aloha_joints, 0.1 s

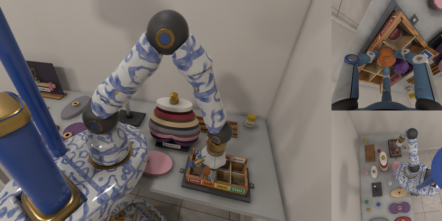R joints 58 34 -2 124 28 25 -117, 292 -298 85, 16 10 -98, 83 53 18, 41, tips 0 -28 146, 24 14 146, -25 14 146. Torso joints 577. Base. Camera -186 -475 740, 62 51 -60, 63 -78 -2
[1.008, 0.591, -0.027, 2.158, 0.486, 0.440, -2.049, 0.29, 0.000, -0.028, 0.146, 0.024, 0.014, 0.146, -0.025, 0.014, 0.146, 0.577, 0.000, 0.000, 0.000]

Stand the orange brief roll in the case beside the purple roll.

[1.008, 0.589, -0.027, 2.159, 0.486, 0.440, -2.049, 0.19, 0.000, -0.017, 0.142, 0.011, 0.006, 0.141, -0.012, 0.006, 0.141, 0.577, 0.000, 0.000, 0.000]
